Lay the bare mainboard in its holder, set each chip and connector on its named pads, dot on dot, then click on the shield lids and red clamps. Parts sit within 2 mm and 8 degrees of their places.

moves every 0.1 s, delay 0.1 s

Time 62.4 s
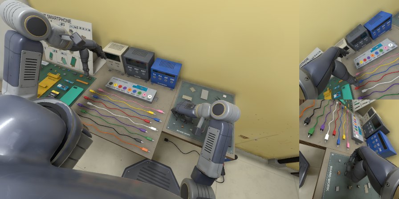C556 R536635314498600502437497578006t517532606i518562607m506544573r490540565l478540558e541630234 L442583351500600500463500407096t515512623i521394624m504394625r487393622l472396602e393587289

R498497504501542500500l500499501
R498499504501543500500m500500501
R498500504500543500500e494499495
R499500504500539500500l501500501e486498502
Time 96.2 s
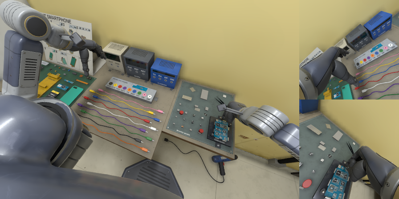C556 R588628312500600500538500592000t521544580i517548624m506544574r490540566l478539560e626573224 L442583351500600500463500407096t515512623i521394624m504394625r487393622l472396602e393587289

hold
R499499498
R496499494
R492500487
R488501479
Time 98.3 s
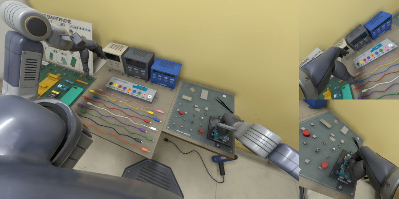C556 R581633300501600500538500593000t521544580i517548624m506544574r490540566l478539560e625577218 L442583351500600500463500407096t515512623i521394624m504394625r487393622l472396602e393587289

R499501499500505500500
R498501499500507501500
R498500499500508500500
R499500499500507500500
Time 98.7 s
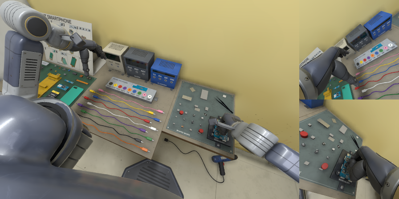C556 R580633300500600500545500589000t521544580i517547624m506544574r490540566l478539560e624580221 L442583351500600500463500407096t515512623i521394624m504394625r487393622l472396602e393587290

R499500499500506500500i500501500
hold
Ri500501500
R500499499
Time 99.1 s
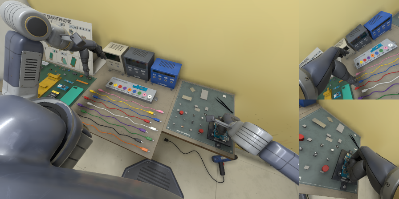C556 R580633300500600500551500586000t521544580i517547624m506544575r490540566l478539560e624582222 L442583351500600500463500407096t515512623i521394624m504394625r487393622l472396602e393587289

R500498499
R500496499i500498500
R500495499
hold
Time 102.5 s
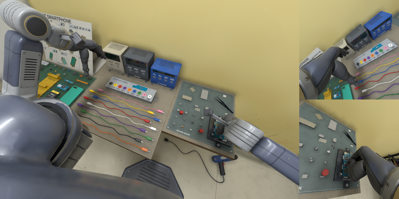C556 R580633299500600500567500574000t521544580i517548624m506544575r490540566l478539560e623585228 L442583351500600500463500407096t515512623i521394624m504394625r487393622l472396602e393587290

R500501499500499500500
R499501500i499504502
R499501500500499500500i499505502
R499502500500498500500i500499500
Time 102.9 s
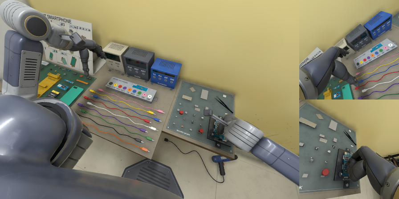C556 R580633299500600500566500575000t521544580i517549625m506544574r490540566l478539560e623585228 L442583351500600500463500407096t515512623i521394624m504394625r487393622l472396602e393587290

R500502500500498500500i500501500
R499502500500498500500i500501500
Ri500501500
R500501499i499503501
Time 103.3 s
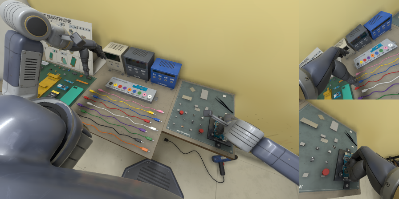C556 R580633299500600500565500576000t521544580i517547624m506544574r490540566l478539560e623584228 L442583351500600500463500407096t515512623i521394624m504394625r487393622l472396602e393587290

R500500499i499504501
R500499499i500499500
R500497499i499504501
R500495499i500497499
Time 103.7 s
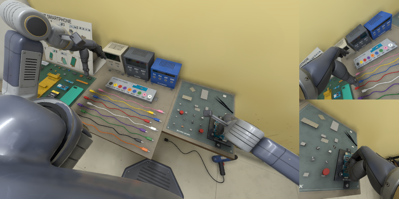C556 R580632299500600500565500576000t521544580i517548624m506544574r490540566l478539560e623584228 L442583351500600500463500407096t515512623i521394624m504394625r487393622l472396602e393587290

R500496499i500499500
Ri500499500
hold
hold
R503498501500496500500i500499500
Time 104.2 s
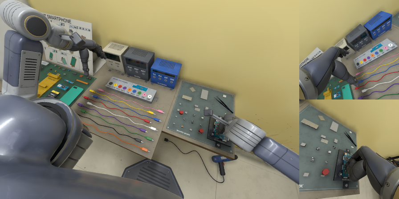C556 R580631299500600500564500576000t521544580i517548624m506544574r490540566l478539560e623584228 L442583351500600500463500407096t515512623i521394624m504394625r487393622l472396602e393587290

R505496503500491500500
R508493504500486500500i500499500e508481482
R510492505501482500500
R509494504501484500500i500501500
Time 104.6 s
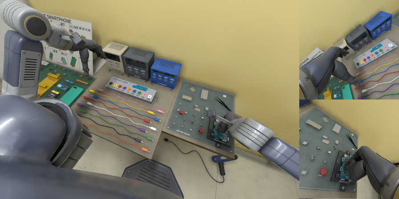C556 R582629301500600500551500586000t521544580i517547624m506544574r490540566l478539560e625577221 L442583351500600500463500407096t515512623i521394624m504394625r487393622l472396602e393587289

R506497503500488500500
hold
R501500500i500502501
Ri500502501
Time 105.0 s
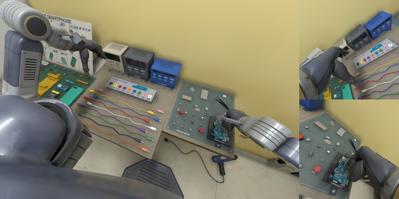C556 R584628303501600500538500592000t521544580i518546624m506544574r490540566l478539560e626574218 L442583351500600500463500407096t515512623i521394624m504394625r487393622l472396602e393587290

hold
hold
R500499499
R500497499
R500496499
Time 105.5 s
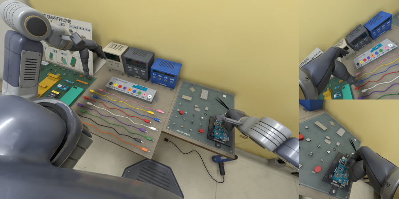C556 R585628303500600500538500592000t521544580i518548625m506544574r490540566l478539560e626574218 L442583351500600500463500407096t515512623i521394624m504394625r487393622l472396602e393587290

R500496499
hold
hold
hold
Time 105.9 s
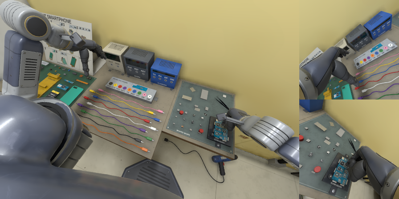C556 R585627303500600500538500592000t521544580i518548625m506544574r490540566l478539560e626573218 L442583351500600500463500407096t515512623i521394624m504394625r487393622l472396602e393587290

Rt500500502i499503501
Rt499498518i498517504
Rt496481538i497537503
Rt495458540i498549499l501500500
Rt495448524i499541495
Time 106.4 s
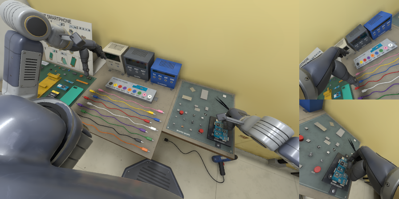C556 R585627303500600500538500592020t518527617i515580629m506544575r490540566l478539560e626573218 L442583351500600500463500407096t515512623i521394624m504394625r487393622l472396602e393587290

Rt498463507l501500500
Rt499482499
Rt500493498i501506498
Rt500497499
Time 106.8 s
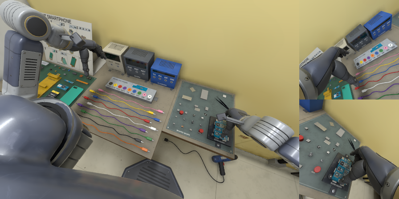C556 R585627303500600500538500592068t515490624i515601625m506544574r490540566l478539560e626573218 L442583351500600500463500407096t515512623i521394624m504394625r487393622l472396602e393587290

hold
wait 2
Rt500513501i500492500
Rt500516500i500488500
Rt500515497
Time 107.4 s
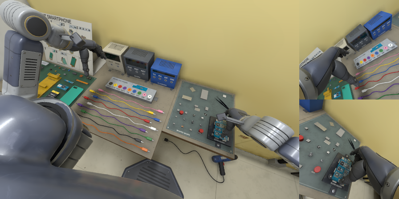C556 R585627303500600500538500592056t515499624i516594626m506544575r490540566l478539560e626573218 L442583351500600500463500407096t515512623i521394624m504394625r487393622l472396602e393587290

Rt500511491i500488489
Rt500512484i500487482
Rt501510486i501490484
Rt501512491i501491492
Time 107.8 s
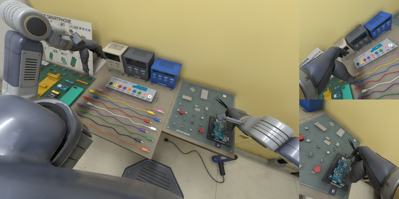C556 R585627303500600500538500592031t516514610i516578609m506544574r490540566l478539560e626573218 L442583351500600500463500407096t515512623i521394624m504394625r487393622l472396602e393587290

Rt501511497i501490499
Rt501511499i501488500
Rt500508500i501489500
Ri501495500
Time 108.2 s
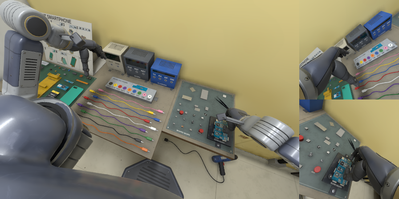C556 R585627303500600500538500592013t517527607i517565608m506544574r490540566l478539560e626573218 L442583351500600500463500407096t515512623i521394624m504394625r487393622l472396602e393587290

Rt500503500i500496500
Ri500498499
Rt501505497i502489495m500500498r500500498l501500498
Rt500503500i500499500m500499500r500500501l501500500
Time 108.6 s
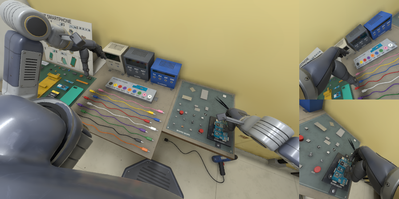C556 R585627303500600500538500592006t517531606i518560607m506544574r490540565l479539559e626573218 L442583351500600500463500407096t515512623i521394624m504394625r487393622l472396602e393587290

Rt501507497i501493498m500500499r500500499l500500499
R497499500t500500501i499505502m500500501r500500501l500500501
R490499502
R479500505500501500500
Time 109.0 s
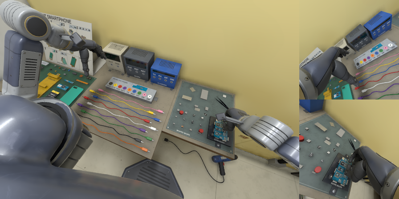C556 R583627303501600500538500592002t518534606i518560607m506543574r490540566l478539559e626574220 L442583351500600500463500407096t515512623i521394624m504394625r487393622l472396602e393587290

R465500509500503500500e495512546
R454500513500504500500e489515562
R447500515500504500500e479516571
R446501515500504500500e471516570
